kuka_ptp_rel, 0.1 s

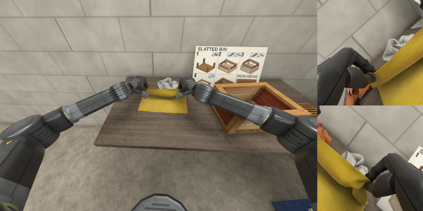R joints 87 36 -83 91 21 -43 65, 700 -100 80, 52 14 -85, 81 25 53, 0, tips 13 36 124, 24 46 124, 8 49 126, -10 43 56, -22 42 51. L joints 81 38 -74 91 24 -41 55, 702 118 80, 52 -14 -85, -80 27 -53, 0, tips 12 -40 125, 23 -51 126, 6 -52 126, -10 -43 56, -22 -42 51. Torso joints 183. Base. Head 3 35. Camera 163 4 468, 71 4 -71, 5 -100 -1

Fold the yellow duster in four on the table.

R: PTP_REL {A1 -1.03, A2 0.62, A3 0.29, A4 1.76, A5 -2.10, A6 -0.72, A7 1.22}
L: PTP_REL {A1 -1.30, A2 0.95, A3 0.51, A4 1.91, A5 -2.05, A6 -0.16, A7 1.30}
